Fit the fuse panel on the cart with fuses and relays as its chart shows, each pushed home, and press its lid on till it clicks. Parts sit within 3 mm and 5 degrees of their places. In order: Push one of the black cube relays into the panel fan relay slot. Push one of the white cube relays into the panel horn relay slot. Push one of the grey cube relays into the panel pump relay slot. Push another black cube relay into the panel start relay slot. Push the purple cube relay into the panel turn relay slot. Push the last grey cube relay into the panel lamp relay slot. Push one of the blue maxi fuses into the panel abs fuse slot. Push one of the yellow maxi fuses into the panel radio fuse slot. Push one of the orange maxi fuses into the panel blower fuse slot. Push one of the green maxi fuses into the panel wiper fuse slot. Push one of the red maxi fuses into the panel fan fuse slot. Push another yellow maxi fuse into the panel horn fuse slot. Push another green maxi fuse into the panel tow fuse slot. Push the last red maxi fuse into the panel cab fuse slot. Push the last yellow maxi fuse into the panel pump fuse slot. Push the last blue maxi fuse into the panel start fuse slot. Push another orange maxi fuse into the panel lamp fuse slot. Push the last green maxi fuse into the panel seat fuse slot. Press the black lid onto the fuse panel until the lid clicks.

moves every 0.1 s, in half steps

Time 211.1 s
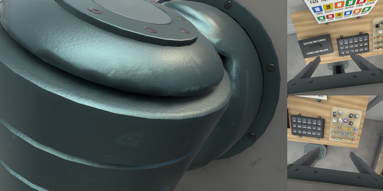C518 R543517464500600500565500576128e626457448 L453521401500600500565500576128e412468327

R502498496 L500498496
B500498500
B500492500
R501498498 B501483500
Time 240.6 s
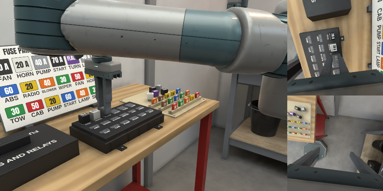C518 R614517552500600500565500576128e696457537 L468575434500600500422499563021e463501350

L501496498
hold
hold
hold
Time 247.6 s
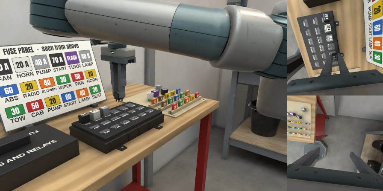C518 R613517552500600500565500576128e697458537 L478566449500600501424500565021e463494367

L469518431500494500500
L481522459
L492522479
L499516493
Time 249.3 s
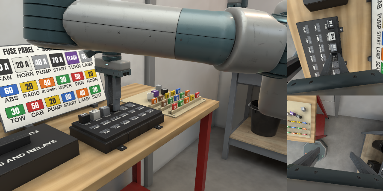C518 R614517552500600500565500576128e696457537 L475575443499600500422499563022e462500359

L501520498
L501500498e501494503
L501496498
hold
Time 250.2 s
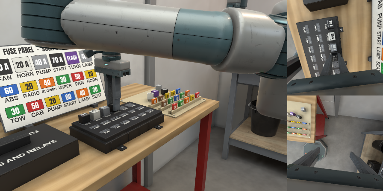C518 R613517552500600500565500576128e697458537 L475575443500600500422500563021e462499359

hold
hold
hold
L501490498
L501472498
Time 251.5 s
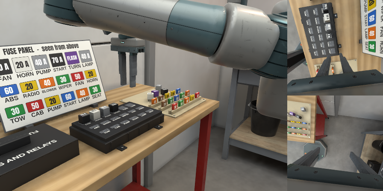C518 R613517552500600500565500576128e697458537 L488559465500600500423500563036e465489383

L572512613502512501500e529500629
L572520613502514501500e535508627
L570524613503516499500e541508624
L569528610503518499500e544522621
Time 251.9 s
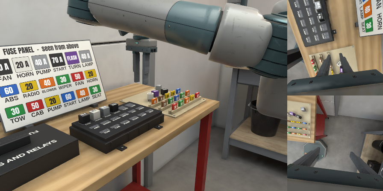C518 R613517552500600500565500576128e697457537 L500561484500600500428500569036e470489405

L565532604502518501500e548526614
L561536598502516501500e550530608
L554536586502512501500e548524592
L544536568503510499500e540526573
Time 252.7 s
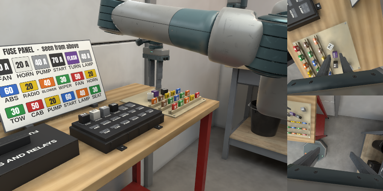C518 R613517552500600500565500576128e697457536 L515573508500600500437500577036e482497429

hold
hold
hold
L500518496499502502500
L500536496
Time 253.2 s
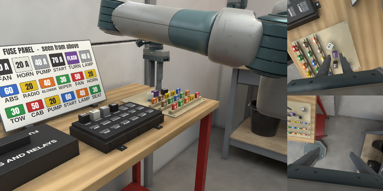C518 R613517552500600500565500576128e697457537 L515574508500600500437500577036e482497429

L500548496
L499542497
L501526498
L501512498
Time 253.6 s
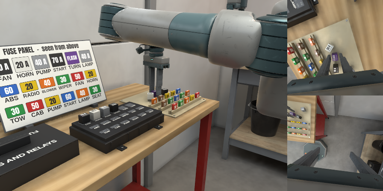C518 R613517552500600500565500576128e697457537 L515581508500600500437500578036e482501430

hold
L500500496500500500464
hold
hold
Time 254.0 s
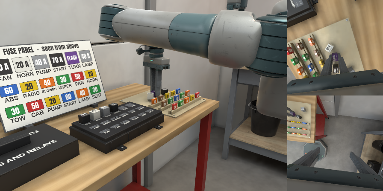C518 R613517552500600500565500576128e697457537 L515582508500600500437500578022e482502430

hold
L501494498
L501480498
L500460496
L496430489
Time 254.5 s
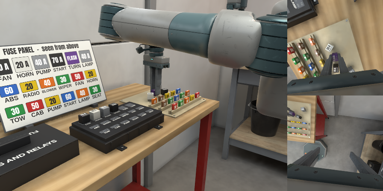C518 R613517552500600500565500576128e697457537 L515580508500600500437500578021e482500430

L488406477
L475400454
L461408430
L448430406498498499500
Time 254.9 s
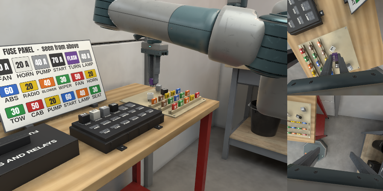C518 R613517553500600500565500576128e697457537 L512566504499600500437499578021e479492423

L442450395501496498500
L439472387498492499500e453484391
L438486384498490499500e455492385
L436500384498486499500e460500385
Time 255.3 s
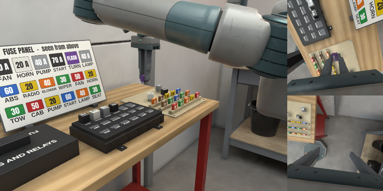C518 R613517552500600500565500576128e697458537 L501558485500600500435500576021e471488405

L435506385498484499500e463508382
L435516385500482500500e467516382
L436522388500482500500e475516386
L442530395500484500500e480522392
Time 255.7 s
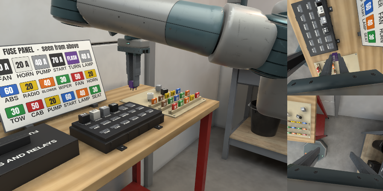C518 R613517552500600500565500576128e697458537 L492560468500600501429500570021e465490384

L450534407498486499500
L461536425498488499500
L470538445
L482534466499494502500
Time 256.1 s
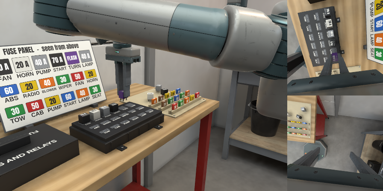C518 R613517552500600500565500576128e697458537 L483567453500600500423500564021e463494370

L492528483
L498516495
hold
hold
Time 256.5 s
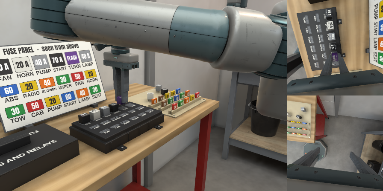C518 R613517552500600500565500576128e697458537 L482571451500600500422500563021e462496368

hold
L503504499
L503508499
L503516499
L501522498
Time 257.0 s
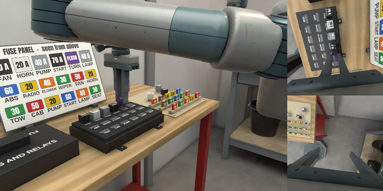C518 R613517552500600500565500576128e697458537 L482572451500600500422500563021e462497369

L501528498
L502534496
L501544498
L501548498
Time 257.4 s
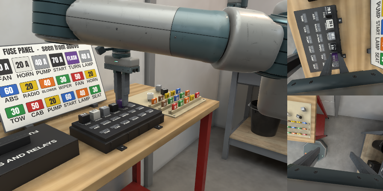C518 R614517552500600500565500576128e696458537 L482574451499600500422499563021e462498369

L501550498
L501546498
L501518498
L502500496501500498500
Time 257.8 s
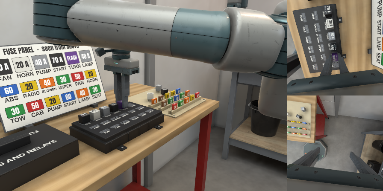C518 R614517552500600500565500576128e696458537 L482575451499600500422499563021e462499369

L502496496
L502494496
hold
hold
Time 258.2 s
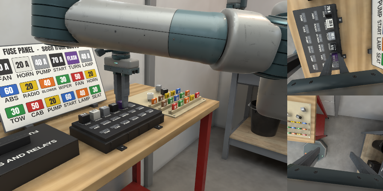C518 R613517553500600500565500576128e697458536 L482575451499600500422500563021e462499369

hold
hold
L502498496500500500500
hold
hold
hold
L501498498
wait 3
L502498496500500500515
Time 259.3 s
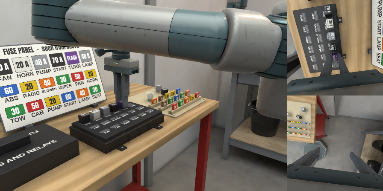C518 R613517552500600500565500576128e697458537 L482575451499600500422500563021e462499369

hold
hold
hold
L501494498
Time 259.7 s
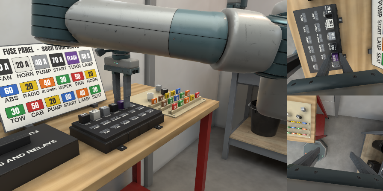C518 R613517552500600500565500576128e697458536 L482575451499600500422500563036e462499369

L500476500
L503452503501500498500
L512424523
L523408546
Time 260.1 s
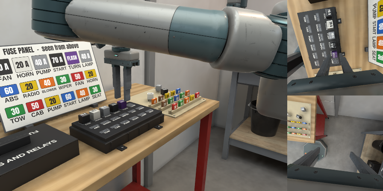C518 R613517552500600500565500576128e697458536 L483567453500600500422500563036e462496369

L538416576
L547434600e521454610
L556462615500498500500
L559478623500496500500
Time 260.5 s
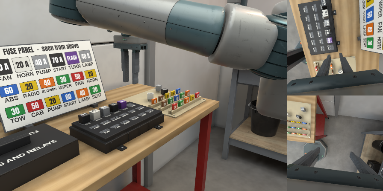C518 R613517552500600500565500576128e697458536 L490556469500600500422501562036e465488385

L561494624502492501500
L561504624502488501500
L559512623502484501500
L559518623502482501500
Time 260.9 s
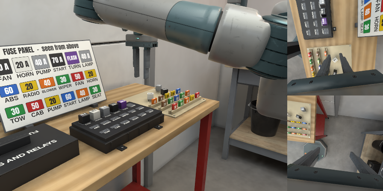C518 R613517552500600500565500576128e697458536 L500557491500600499418501557036e472488407

L559522623502480501500
L559526623502480501500e568516623
L558532620502480501500e574518619
L557536618502480501500
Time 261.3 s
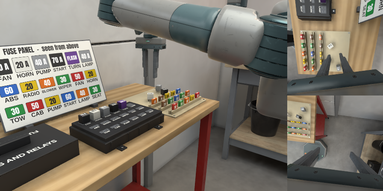C518 R613517552500600500565500576128e697458536 L509561509500600499412501548036e483490428

L553540612502482501500
L549542601502484501500
L539542583504488502500
L530538564504492502500
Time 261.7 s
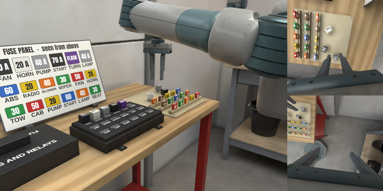C518 R613517553500600500565500576128e697457536 L518569528500600499408501539036e496495445

L518532539
L511526520
L503516508
hold
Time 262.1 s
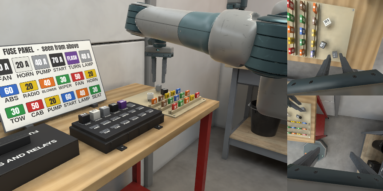C518 R613517552500600500565500576128e697457536 L520573533500600500407500538036e501499450

hold
hold
L500500496
L500518496
L500536496
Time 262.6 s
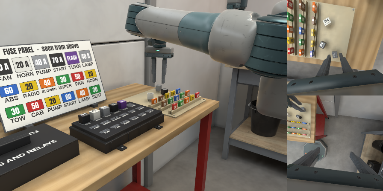C518 R613517552500600500565500576128e697457536 L520574533500600500407500538036e500500450

L500546496500502500500
L501540498
L501524498
L502512496
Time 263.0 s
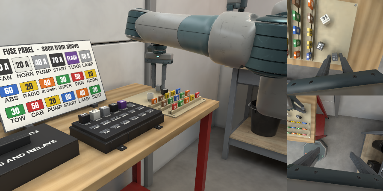C518 R613517552500600500565500576128e697457536 L520581533500600500408500538036e500504450

hold
L500498496500500500464
hold
hold
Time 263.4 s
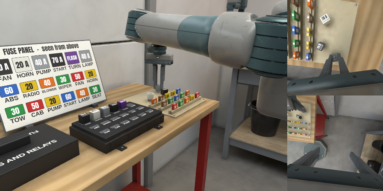C518 R613517552500600500565500576128e697457536 L520582533500600500408500539022e500504450

hold
L501494498
L501480498
L499462493
L486446463
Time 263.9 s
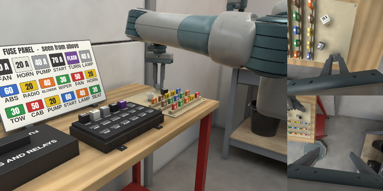C518 R613517552500600500565500576128e697457536 L520580533500600500408500539021e500503450

L472442430
L457448400
L452458382
L449468374499502497500
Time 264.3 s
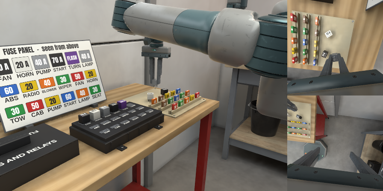C518 R613517552500600500565500576128e697457536 L514571519499600501408499539021e489496438

L448474371499506497500
L448480371498510499500
L448482371498514499500e437482386
L446484371498518499500
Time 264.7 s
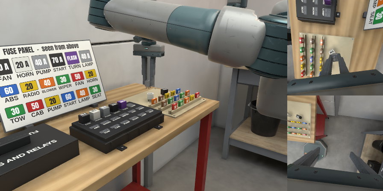C518 R613517552500600500565500576128e697458536 L506567499500600501410499543021e476493418

L446486371498520499500
L446490371498522499500
L448494371498524499500
L449498379498522499500
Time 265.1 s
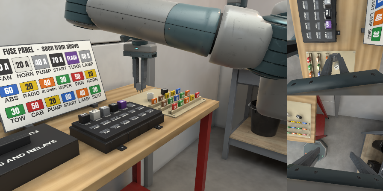C518 R613517552500600500565500576128e697458536 L498566480500600501415500552021e468492397

L454504387498520499500
L461510406498516499500e482508409
L472518426
L483522455500506500500
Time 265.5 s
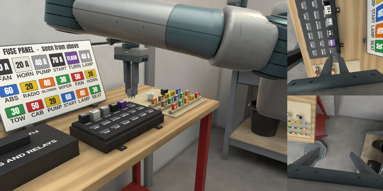C518 R613517552500600500565500576128e697458536 L490567461501600500422500562021e464493380

L493524477
L497518492
L499508497499500502500
hold
